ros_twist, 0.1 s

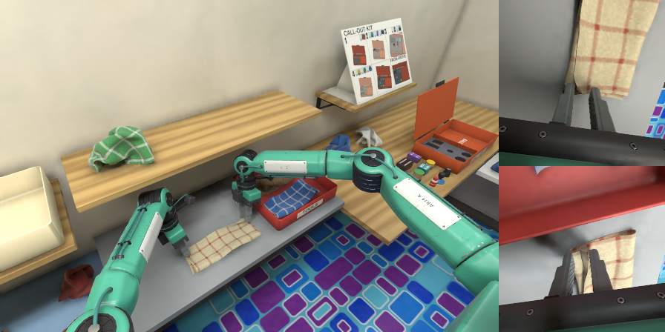R 731 -89 868, -18 17 -97, -98 -1 18, 20. L 729 146 869, -18 -17 -97, -98 -1 19, 20. Base. Camera 183 281 1605, 64 -46 -61, -58 -81 -1

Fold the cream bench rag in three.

right_twist: {linear: {x: 0.013, y: 0.003, z: -0.001}, angular: {x: -0.01, y: -0.56, z: 0.00}}
right_gripper: {position: 0.020}
left_twist: {linear: {x: 0.017, y: 0.003, z: 0.000}, angular: {x: 0.01, y: -0.54, z: 0.00}}
left_gripper: {position: 0.020}
cmd_vel: {linear: {x: 0.000, y: 0.000}, angular: {z: 0.00}}
